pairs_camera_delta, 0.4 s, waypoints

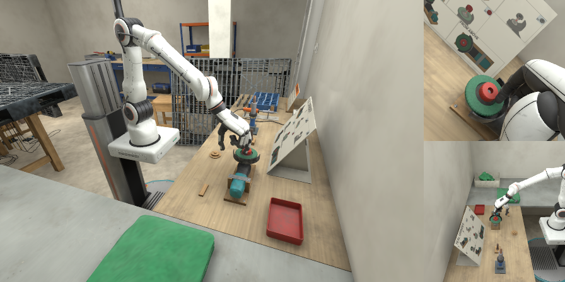R 96 33 849, -6 86 51, 98 14 -12, 50, tips 21 19 176, 18 120 178, 9 62 105, -14 57 94, -31 55 84. Base. Camera 590, -2 -87 -50

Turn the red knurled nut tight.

position x=+9 y=-20 z=+37 rotation rx=+0.0 ry=-0.5 rz=+0.2 grip=-6 thumb thumb_x=+0 thumb_y=+1 thumb_z=+0 index index_x=+4 index_y=-11 index_z=+0 middle middle_x=+0 middle_y=+0 middle_z=+0 ring ring_x=+0 ring_y=+0 ring_z=+0 little little_x=+0 little_y=+0 little_z=+0 | base forward=+0 left=+0 turn_left=+0.0
